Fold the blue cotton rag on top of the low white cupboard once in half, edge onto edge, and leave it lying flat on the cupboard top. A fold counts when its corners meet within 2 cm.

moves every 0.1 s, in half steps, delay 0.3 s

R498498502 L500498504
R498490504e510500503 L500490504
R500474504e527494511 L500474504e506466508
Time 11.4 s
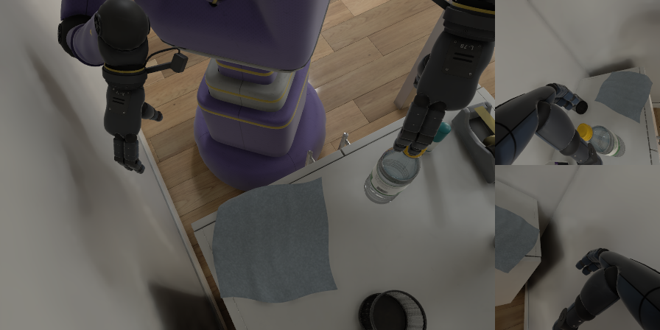C567 R440641321500600500469500405083t517489604i526592607m507592607e400641383 L545611313501600500531500595083t517511604i526408607m507408607e604611368

R500458506498500500500e539482516 L500458506498500500500e511442513
R500452504e541474518 L498450506e511430515
R498456502500500500500e541472518 L498454504e511428515
R498468500e537474520 L498466500e509440514
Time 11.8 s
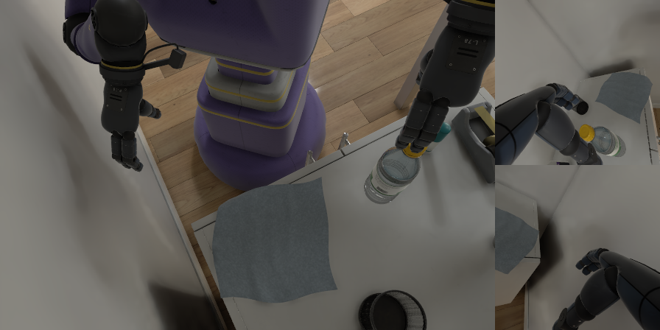C567 R440636322500600499469500405083t517489604i526592607m507592607e405640385 L545606313501600499531500595083t517511604i526408607m507408607e605604369

Re533490518 Le505464510
R498498502500500500500 L498496500500500500500
hold
R498496502 L500496502500500500500
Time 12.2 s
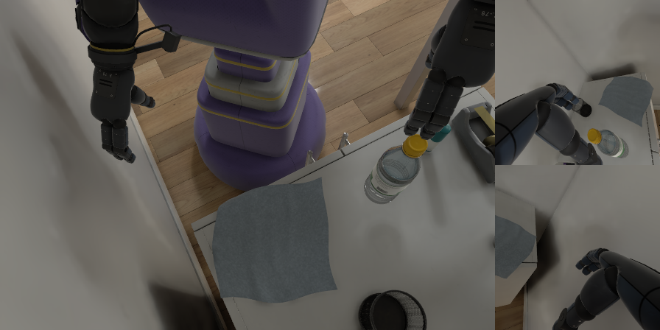C567 R440630321501600500469500405083t517489604i526592607m507592607e413635389 L545599313501600499531500595083t517511604i526408607m507408607e607592372

L500496506
Rt500503501i500497500m500497500 L498498506t500497501i500503500m500503500
R506500498500496500500t500511501i500488500m500488500 L488508497500496500500t500489501i500512500m500512500e495498490
R514506491500490500500t500511501i500488500m500488500 L475524487500488500500t500489501i500512500m500512500e489502479
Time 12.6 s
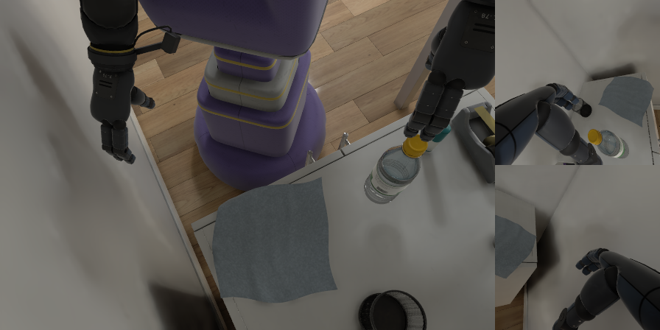C567 R440630321500600500469500405083t517489604i526592607m507592607e413636389 L545599313501600500531500595083t517511604i526408607m507408607e607592373

R525514481500482500500t500513500i500488500m500488500e486488491 L461542476500480500500t500487500i500512500m500512500e468536454
R535518474500476500500t500511500i500488500m500488500e473478483 L446556467500476500500t500495500i500501500m500501500
R538522468500474500500t500513500i500488500m500488500e471472479 L436566459500472500500t500486501i500510500m500505500
R544524468498470500500t500512500i500488500m500488500e477470479 L432570457500470500500t500496500i500505500m500505500
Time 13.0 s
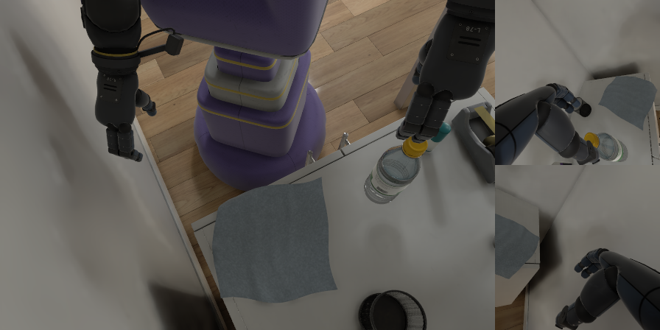C567 R445633318500600500478500402060t517503606i526578607m507578607e412634388 L539607309500600500521500598060t517497606i526421607m507421607e604594368

R543524470498470500500t500505500i500495500m500495500e483470481 L432570459498470500500
R539520474500474498500t500503500i500495500m500495500e491472482 L432570459498470500500t500494499i500505499m500502499
R529514480500480498500t500499500i500499500m500499500e495476484 L432572457500468500500t500501500i500501500m500501500
R519510487500486500500t500505499i500494499m500497499e497482488 L434570457500468500500
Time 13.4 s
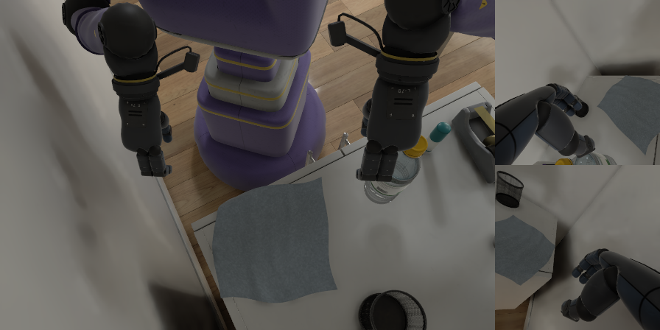C567 R453638312500600500497500400037t517514606i526566607m507566607e407628384 L526621300500600500501500600050t517491606i526426607m507426607e588610354

R508504494t500501500i500499500m500499500 L434570457498470500500
R502498500t500506499i500495499m500497499 L434570459498470500500
Rt500500501i500501500m500501500 L436568461500470500500
Ri500501500m500501500 L440564463500472500500
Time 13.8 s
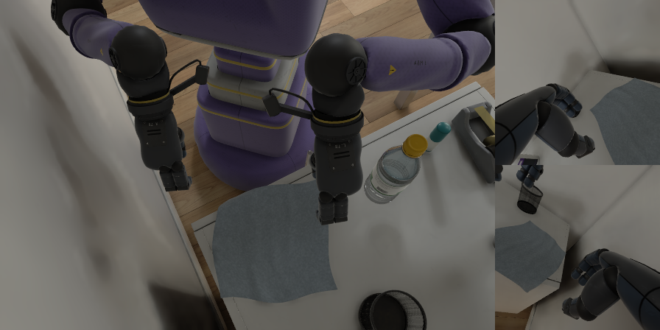C567 R458641308500600501508501400032t517516605i526563606m507563606e407624381 L512637290500600500478500597049t517492606i526427607m507427607e569620346

Rt500499500 L452548470498480500500
L467534480498486500500
L484516491500492500500
hold
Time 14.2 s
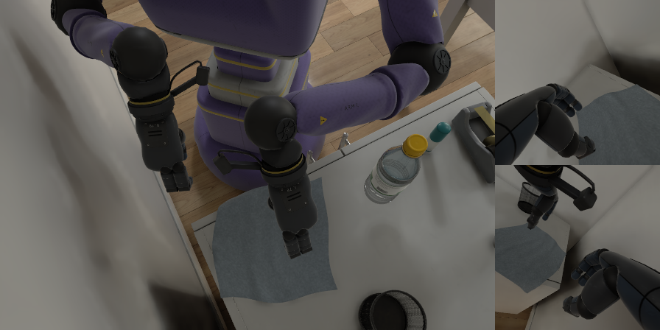C567 R458641308500600500508500400032t517517606i526564606m507564606e407624381 L499651282500600501459499591049t517492606i526427607m507427607e552626343

hold
L500496502498500500500
hold
hold
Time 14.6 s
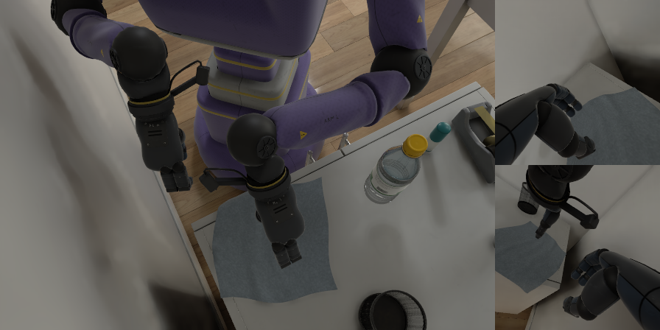C567 R458641308500600500508500400031t517517605i526564606m507564606e407625381 L497653280500600501456499590049t517492606i526427607m507427607e549627343

R498494504
hold
hold
hold
L498512502
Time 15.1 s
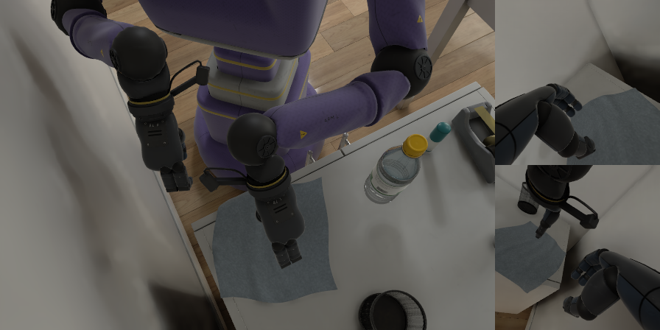C567 R458640308500600500508500400031t517517605i526564606m507564606e407624381 L497653280500600500455500590049t517492606i526427607m507427607e549627343

L498530502
L496548504
L496554504
L498548502e496510508
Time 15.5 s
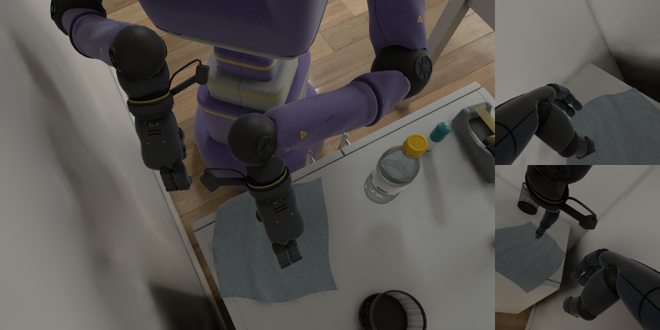C567 R458640308500600500508500400031t517517605i526564606m507564606e407624381 L497656280500600500456500590049t517492606i526427607m507427607e549628344

L498536502
L500530502
L498528504
L500524502
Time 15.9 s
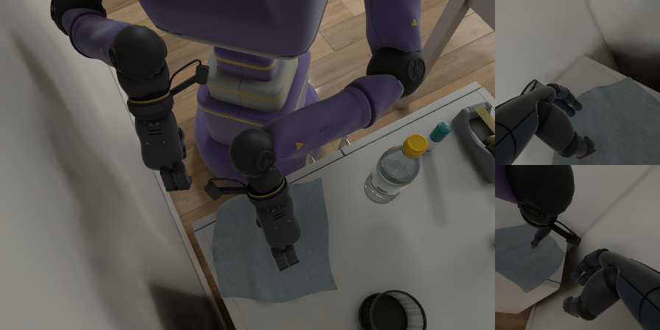C567 R458640308500600500508500400031t517517605i526564606m507564606e407624381 L497667280500600500456500590049t517492606i526427607m507427607e548631346

L498520502
L500510504
L500502504
hold
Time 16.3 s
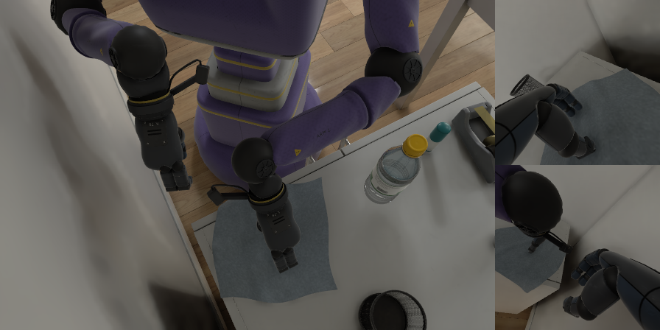C567 R458640308500600500508500400031t517517605i526564606m507564606e407624381 L496673280500600500456500590049t517492606i526427607m507427607e548633347

hold
L500502502
L500506502
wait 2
L503506520502498500500
L506506538m500499500
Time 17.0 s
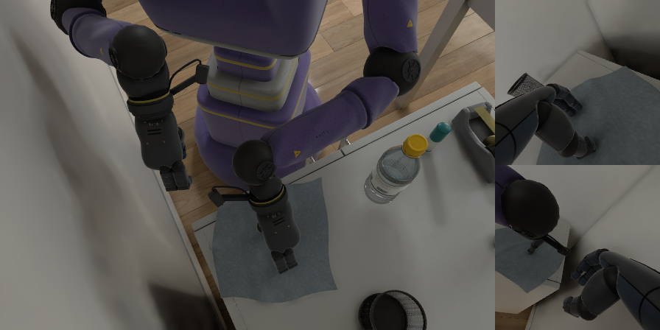C567 R458640308500600500508500400031t517517605i526564606m507564606e407624381 L496674280500600499456501590049t517493606i526428606m507428606e547633348

L508506546502496500500
R500498502 L508502542t500496500i500505500m500505500
R504506498 L503484528
R512514491e500492494 L505464514t500496500i500505500m500505500
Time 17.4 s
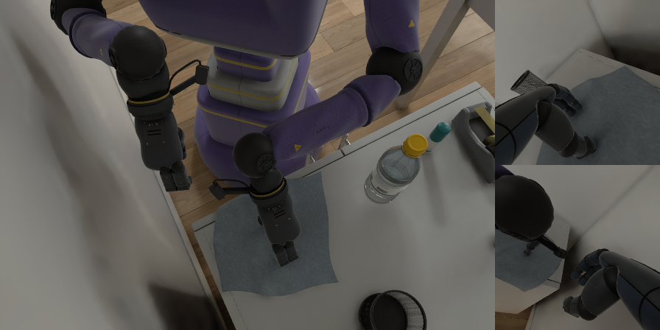C567 R458640308500600500508500400031t517517605i526564606m507564606e407624381 L497674287500600499454501589050t517492606i526427606m507427606e550635350

R521528483e501480486 L514450509500508500500t500496500i500505500m500505500e526482491
R529540474e509472484 L531454514500518500500i500505500m500505500
R537550470498498500500e521470483 L547468520500526500500t500496500
R540554468e533470482 L557486525500532500500t500495499i500504499
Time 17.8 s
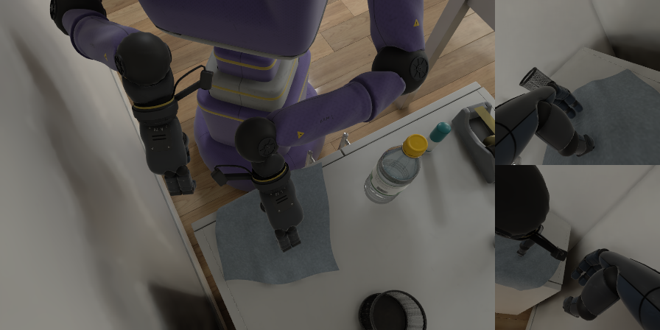C567 R460644306500600501508501400031t517517605i526564606m507564606e407622380 L499668289500600500456500590040t517488606i526432607m507432607e554634350

R540558466e547468482 L559494527500534500500t501481496i500513496m500507498
R538554466e559468485 L557494525500534500500t500495499i500504499m500502499
R529542472e556474489 L547494522500528500500t499503501i500498501m500498501
R519528483e544480494 L531494516500518500500
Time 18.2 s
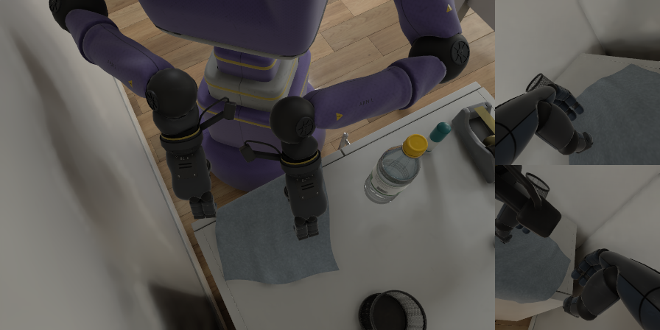C567 R470658297499600500509500400031t517517605i526564606m507564606e414616376 L512664294500600500480500598020t518476604i526441605m507441605e572629354

R508514494e526488497 L514496509502508500500
hold
L500498502500500500500
hold
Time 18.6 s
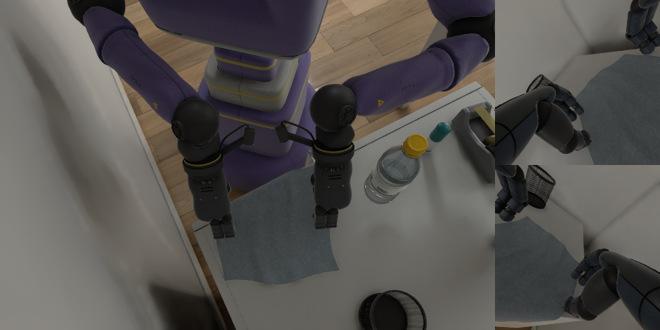C567 R474664293500600500509500400031t517517605i526564606m507564606e423611375 L518664297500600500492500600030t516482606i526437607m507437607e582624358

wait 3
L498496504
L496494504
hold
hold
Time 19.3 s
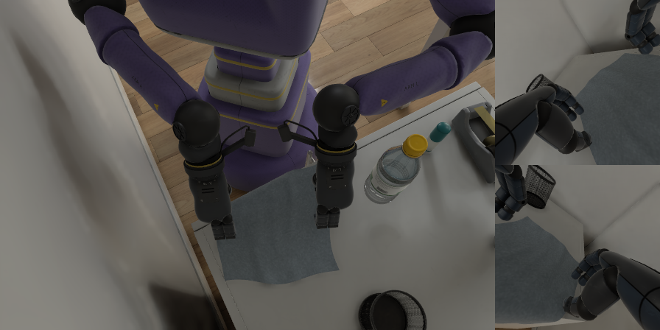C567 R474664293500600500509500400031t517517605i526564606m507564606e423611375 L518664297500600500492500600031t516483606i526437607m507437607e583624359

hold
R498512502 L500516500
R498528504500502500500e512500501 L500534498500502500500
R498532504e514502503 L500538498
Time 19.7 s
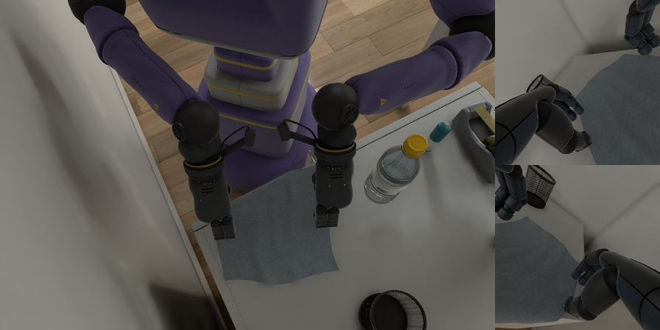C567 R473664293500600500509500400031t517517605i526564606m507564606e423611375 L518664297500600500492500600031t516483606i526437607m507437607e582624358

R496528502e514506503 L500532500
R498526506e516508505 L500528502
R498522506 L498522502
R498512504 L498510502
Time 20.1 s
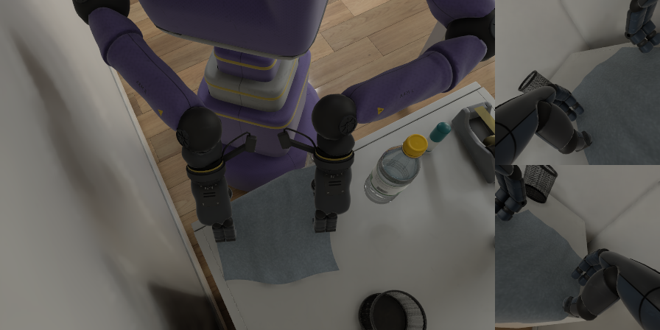C567 R473672293500600500508500400031t517517605i526564606m507564606e425612375 L518672296500600501493499600031t516483606i526437607m507437607e582627360

Li500499500m500499500
hold
Lm500498500
Lt501501499
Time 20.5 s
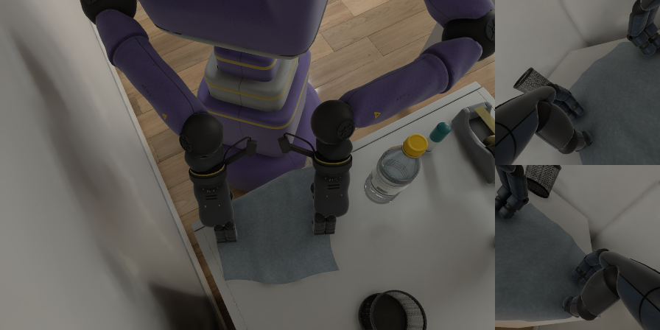C567 R473674294500600500508500400031t517517605i526564606m507564606e427613376 L518674296500600500493500600030t516483606i526437606m507437606e581628360

R498502502
R498506502
R498506504 Lt500501500
Lm500498501
R498506504i500502501m500502501 Lt500500501m500497501
hold
